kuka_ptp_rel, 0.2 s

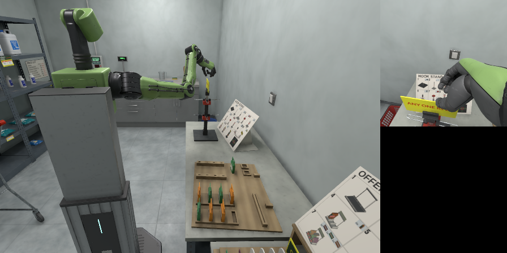R joints 59 53 79 -107 76, 519 -645 1355, 47 -16 -87, -27 -96 3, 18, tips 15 30 124, 24 63 125, 6 63 125, -10 40 66. Torso joints 844. Base. Camera -816 -297 1579, 90 -15 -42, -16 -99 1

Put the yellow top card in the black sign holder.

PTP_REL {A1 5.44, A2 -1.27, A3 -6.27, A4 0.63, A5 -8.99}
GRIP(29.6)
SET_thumb({thumb_x 0.0, thumb_y -2.0, thumb_z 0.0})
SET_index({index_x 0.0, index_y 2.0, index_z 0.0})
SET_middle({middle_x 0.0, middle_y 2.0, middle_z 0.0})
